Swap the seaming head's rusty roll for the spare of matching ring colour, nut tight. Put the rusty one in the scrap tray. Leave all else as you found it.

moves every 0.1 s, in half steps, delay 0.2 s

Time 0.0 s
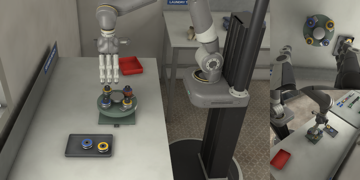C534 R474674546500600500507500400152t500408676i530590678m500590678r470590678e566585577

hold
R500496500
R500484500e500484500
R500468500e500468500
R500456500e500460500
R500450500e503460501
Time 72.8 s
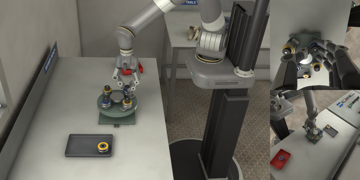C534 R495700554503600499596497472022t500476676i530514677m500522679r470515677e568571532

R498502501501492502500t500498500i500501500m500502500r500501500e504514481
R498504501501456502500t500497500i500503500m500503500r500503500e501498504
R498502501499428503500t500496500i500504500m500504500r500505500
R499500503501410504500t500492500i500512501m500508499r500512501
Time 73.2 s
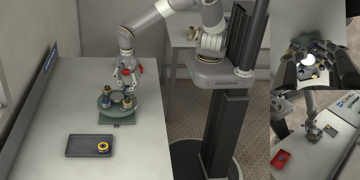C534 R495701554502600499597498475027t500474676i530515677m500524679r470516677e569574528

R503500501501400504500t500495500i500512501m500506499r500511501e496462563
R503500498499394503500m500503499r500509501
R499498498500388500500i500505500
R500498500500386500500
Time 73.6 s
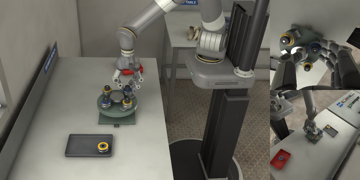C534 R496701554500600500588500548039t500468676i530527678m500531678r470527678e568566540

R502500499500388500500i500501500
R503500501500388500500m500499500r500501500
R500500500500388500500
R500500500500390500500
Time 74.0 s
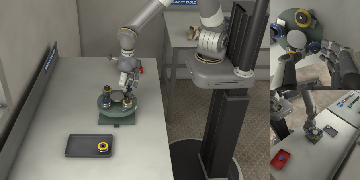C534 R496701554500600500519500598039t500468676i530529678m500530678r470529678e566562551

R500498500500392500500
R501498502500392500500
R501500502500392500500
R501502502499392498500
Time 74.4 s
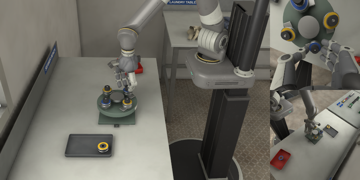C534 R496701554499600500439500579038t500468676i530529678m500530678r470529678e565560558

R501500502500392500500
R500498500500392500500
R500500500500392500500
R501500502500396500500
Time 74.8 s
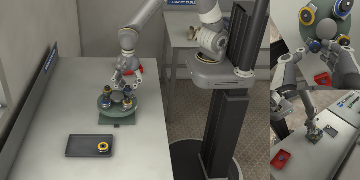C534 R496701555500600500400500507038t500468676i530529678m500530678r470529678e563560564

R501500502500396500500
R501500502500396500500
R498500501500398500500
R498500501500398500500
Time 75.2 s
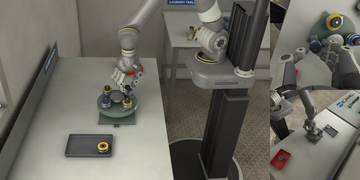C534 R496701555500600500426500433038t500468676i530529678m500530678r470529678e562559569

R498500501500396500500e495500511
R500500500500396500500
R499500498500396500500
R498500501500398500500
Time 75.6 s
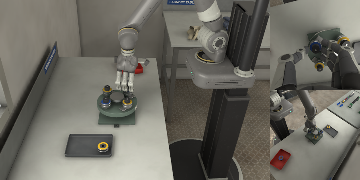C534 R496701555500600499497499400038t500468676i530529678m500530678r470529678e561559572

R498500501500398500500
R500500500500398500500
R499500498500398500500
R497500499499400498500t500502499m500499500r500499500
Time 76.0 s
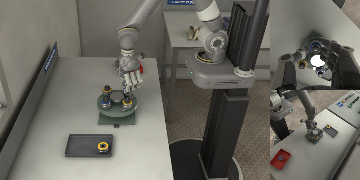C534 R495701555500600500569499428038t500468676i530529678m500530678r470529678e559560577

R496500501498410497500t500511499i500492500m500490500r500491500
R496500501498424497500t500512500i500489501m500488500r500488500
R497500499499450498500t500501500i500501500m500499500r500499500
R498500501500480500500t500507497i500499499m500496498r500499499
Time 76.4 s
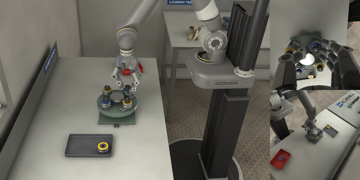C534 R495701555503600499599497488026t500475676i530523678m500525679r470523678e557561581

R498500501t500518491i500494496m500489495r500494496
Rt500529485i500485494m500482493r500486494
Rt500529484i500485494m500480492r500485494
R503498501500510500500t500530484i500487496m500474491r500487496
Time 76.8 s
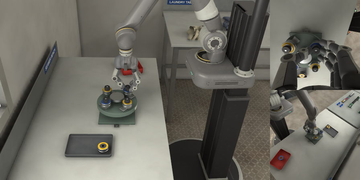C534 R494701555503600499600497497021t500481673i530517675m500526678r470516675e556561581

R506498501500526500500t500528485m500472490
R507498500500554500500t500527486m500471490
R508498502500586500500t500527486i500497500m500469489r500498500
R508498502500604500500t500526487i500499501m500470490
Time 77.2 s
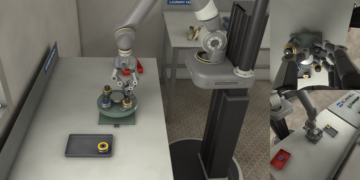C534 R494701555503600499597497476020t500484672i530505671m500528678r470504671e556561581

R507498500500608500500t500525488i500500501r500500501
R509498499500608500500t500522490i500502502m500472491r500502502e518494473
R508498497500608500500t500520491i500503501m500473491r500503502
R507498496500608500500t500517493i500504502m500474492r500504502
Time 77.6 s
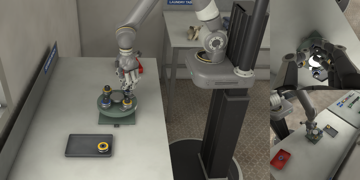C534 R495701556502600497551496414020t500484673i530504672m500528679r470504672e559560577

R504498495502604499500t500516493i500504501m500477493r500504501
R504500495502602499500t500513495i500505502r500504502
R501500494501602502500t500512495m500479493r500504501
R501498494501602502500i500503501m500479494r500503501
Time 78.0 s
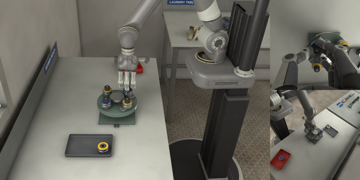C534 R496701556500600497474497403021t500483674i530509674m500528679r470508674e562559572

R499500496500602500500t500512495m500480494
R498500497500602500500
R498500497500602500500t500513494
R498500497500602500500t500515494i500499500m500479494r500499500
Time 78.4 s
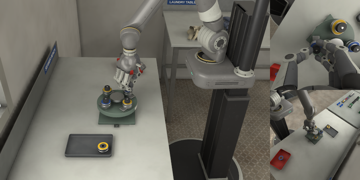C534 R497701555498600498414497449021t500482674i530511675m500527679r470511675e564559568

R496500498500604500500t500516494i500498500
R496500498501604502500r500498500
R496500501501602502500i500499500r500499500
R496500501500602500500t500514494i500501500
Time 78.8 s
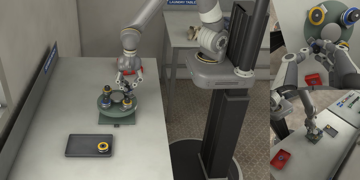C534 R497701554497600501403497524021t500482675i530510675m500526679r470510675e565559563

R496502501500606500500t500512495i500502500m500483494r500502500e503510462
R495502503500608500500t500510496i500503501m500484495r500503501
R495500503500610500500t500510497m500483495
R496502505500614500500t500511496
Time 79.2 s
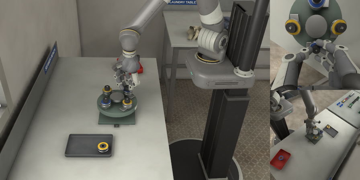C534 R496701553498600502449497586021t500481675i530512675m500526679r470511675e566561556

R498502504500616500500t500513495m500483494
R498502504500616500500t500513495m500484495
R499502506502618499500t500512495
R499502506502618499500
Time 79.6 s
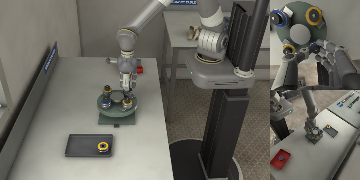C534 R495701553501600502532498595021t500480675i530513676m500525679r470512675e566564548

R499502506500618500500
R502502506500618500500
R502502506500618500500
R503502505500608500500
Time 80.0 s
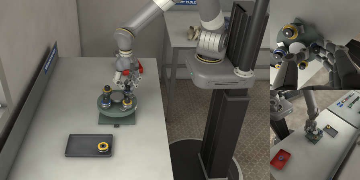C534 R494701554503600501594497534022t500480675i530513676m500525679r470512675e567568537

R502500503500590500500
R502500503499566498500t500508497m500489497e505528456
R503502501499538498500t500501500m500498500
R502502499500506500500t500499500i500501500m500501500r500501500e506516477
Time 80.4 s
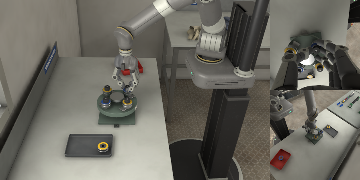C534 R495701555503600498594497467022t500481675i530513676m500526679r470512675e568575527

R503500498501468502500t500497500i500503500m500502500r500503500e508500494
R505502497502434503500t500496499i500504500m500503499r500504500e505472533
R504500499501406504500t500494500i500509501m500505500r500509501
R503498501498392504500t500491500i500512502m500504499r500512502
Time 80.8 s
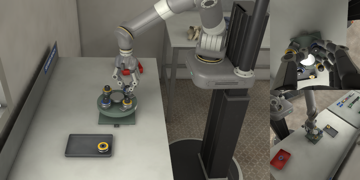C534 R495701555502600500599498486028t500477675i530515676m500528679r470514675e569574528

R501498497499386503500t500491500i500511502m500501499r500511502
R501500497501386502500t500494500i500508501m500499499r500508501
R500500500500386500500t500498501r500505501
R501498502500386500500
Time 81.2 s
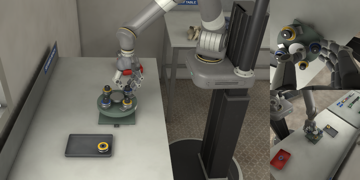C534 R496701554500600500575500566039t500468675i530527678m500531678r470526677e568566541

R500498500500386500500
R502500499500388500500t500501500
R500500500500388500500
R501500502500388500500
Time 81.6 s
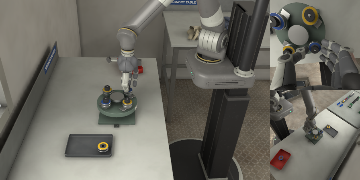C534 R496701554500600500497500600039t500468676i530529678m500530678r470529678e566562551

R501500502500390500500
R503500501499392498500
R500500500499392498500
R498500501500392500500
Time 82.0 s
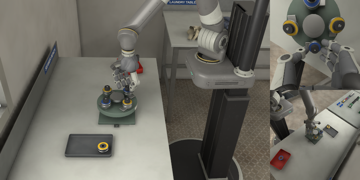C534 R496701554500600500422500563039t500468676i530529678m500530678r470529678e564561559

R501498502500392500500
R501498502500392500500
R499500503500394500500
R500502500500398500500
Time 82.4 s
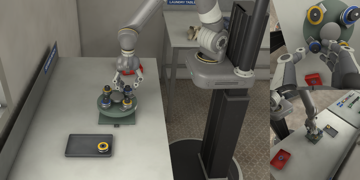C534 R496701555500600500401500484039t500468676i530529678m500530678r470529678e563560565

R500500500500398500500
R501500502500396500500
R499500503500398500500e496500512
R498500501500398500500
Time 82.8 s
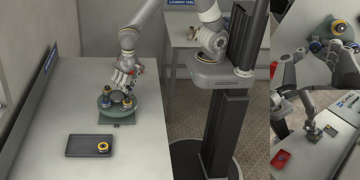C534 R496701555500600500443500418039t500468676i530529678m500530678r470529678e562559569

R499500498500396500500
R500500500500398500500
R498500501500398500500
R500500500500396500500
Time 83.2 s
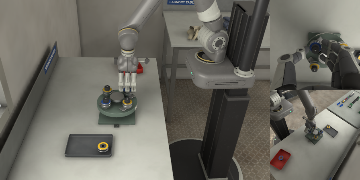C534 R496701555500600500518500402039t500468676i530529678m500530678r470529678e561559573

R499500498500396500500
R498500501499400498500
R498500501499402498500t500502500i500499501m500498500r500498500
R497500499499412498500t500511500i500491501m500489500r500490500
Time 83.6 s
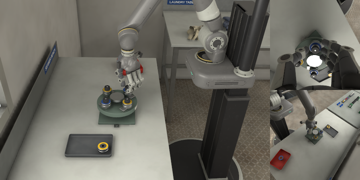C534 R495701555501600499583499444039t500468676i530529678m500530678r470529678e559560577

R496500498499426496500t500512500i500489500m500488500r500489500
R496500498501452497500t500507498i500496499m500496499r500497499
R496500501500482500500t500517493i500493497m500491496r500493497
Rt500527485i500488494m500482492r500487494
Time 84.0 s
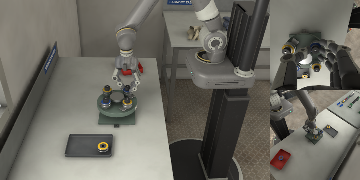C534 R495701555503600500600497496024t500477676i530521678m500525679r470520678e556561581

Rt500530484i500485494m500478492r500485494
Rt500522489i500492497m500480493r500492497
R506496501500512500500t500524488i500494499m500474491r500494499
R506496501500528500500t500527486i500495499m500471490r500495499
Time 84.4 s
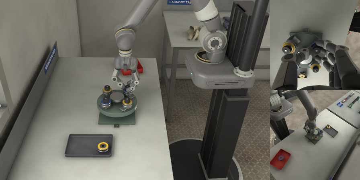C534 R494701555503600500600497498021t500483673i530508672m500527678r470507672e556561581

R507498503500558500500i500496499r500496499
R507498503500590500500t500526487i500497499r500497499e513494480
R508498502500606500500t500523489i500500501m500471490r500500501
R508498502500608500500t500521491i500502501m500472491r500502501
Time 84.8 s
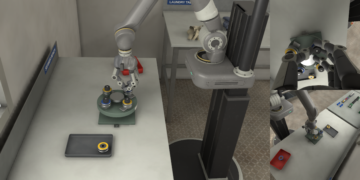C534 R494701555503600498590497456020t500484673i530504672m500528679r470503671e557561578

R507498500500606500500t500518493i500503502m500474492r500503502
R506498498500606500500t500516493i500504501m500475492r500504501
R506498498501608502500t500514495i500504502m500480494r500504502
R505500497501604502500t500512496i500504502m500481495r500504502
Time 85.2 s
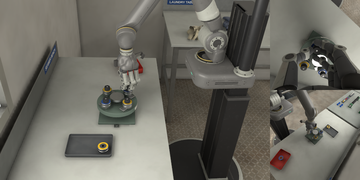C534 R495701556501600496530496405021t500483674i530506673m500527679r470506673e559560575

R504500495500602500500t500510496i500504502m500479494r500504502
R502500496500602500500t500509496m500480494
R502500496500604500500t500508497i500503501m500484495r500503501
R501500497500604500500t500508497i500503501m500483495r500503501
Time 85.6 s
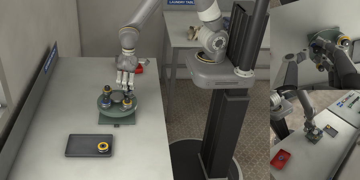C534 R496701556499600497455497411021t500482675i530511675m500526679r470510675e562559571

R501500497500602500500
R501500497500600500500t500510496i500499500m500482494r500499500
R499500498500600500500t500511496m500481494e509502470
R499500498500600500500t500512495
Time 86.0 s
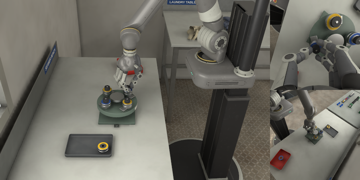C534 R497701555497600499405497469022t500481675i530513676m500526679r470512676e564559567

R499500498500600500500t500512496
R497500499500602500500t500511496m500482494
R497502499500602500500
R497502499500604500500t500510497i500501500m500483495r500501500
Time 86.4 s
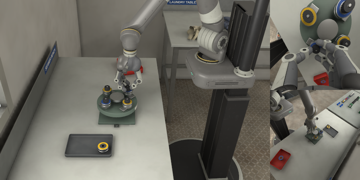C534 R497701554497600501411497545021t500481675i530511676m500525679r470511675e565560560

R496500501502608499500t500509497
R497502502502612499500
R497502502500614500500t500509497i500501501m500484495r500501501e505516453
R497502502500614500500m500485495r500501501
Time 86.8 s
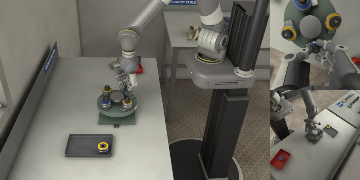C534 R496701553499600503473497596021t500480675i530512676m500525679r470511675e566562553

R498502504500616500500i500501500
R498502504502616499500t500509497r500501500
R498502504502616499500t500508497i500501500
R499502506500614500500
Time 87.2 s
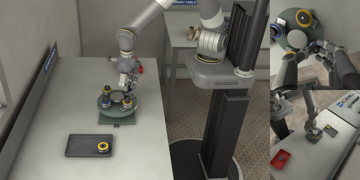C534 R495701554502600502557497582022t500480676i530513676m500525679r470512676e567566542

R501502504500614500500
R501502504500616500500t500510497r500499500
R501502504502604499500i500499500m500484495
R501502504499584498500t500511497
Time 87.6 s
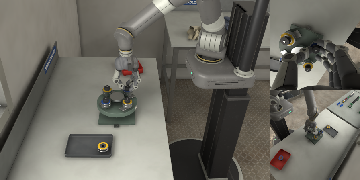C534 R495701554503600500600497507022t500480675i530514676m500525679r470513676e568572531

R502502503500558500500t500505499m500492498
R501502502500530500500t500499500i500501500m500499500r500501500
R503502501500496500500t500498500i500502500m500501500r500502500
R502502499501460502500t500497499i500504500m500502499r500504500
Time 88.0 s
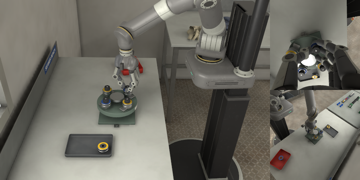C534 R495701555502600499592497461023t500480676i530513676m500526680r470512676e569577524

R503500498502428503500t500496499i500505500m500503499r500505500
R504500499501402504500t500492500i500511501m500507499r500511501
R503500498499390503500t500490500i500512501m500505499r500512501
R500498500498388501500i500510501m500501499r500510501
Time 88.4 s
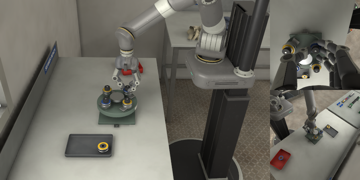C534 R495702555501600500599499511031t500474675i530519676m500529679r470518676e569571531

R500498500500386500500t500496500m500498500r500506501
R502500499500386500500t500499500i500503501m500498500
R502500499500388500500t500501500r500502501
R500500500500388500500
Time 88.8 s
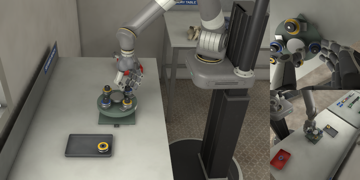C534 R496702554500600500555500584040t500467676i530528678m500530678r470528678e567565544

R500500500500386500500
R500498500498386501500
R503498501500388500500
R501500502500390500500
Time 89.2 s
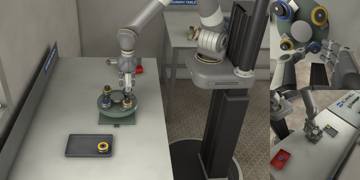C534 R496701554500600500471500596039t500468676i530529678m500530678r470529678e565562554

R501500502500392500500
R501500502500394500500
R501500502500394500500
R500500500500392500500
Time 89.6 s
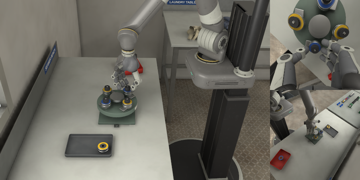C534 R496701555500600500409500542039t500468676i530529678m500530678r470529678e564560560

R500500500500392500500
R501500502500394500500
R501500502500396500500
R498500501500398500500
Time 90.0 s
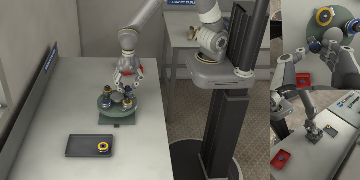C534 R496701555499600500408499461039t500468676i530529678m500530678r470529678e563560566

R498500501502398499500
R498500501502398499500
R500500500500396500500
R500500500500396500500e496500512
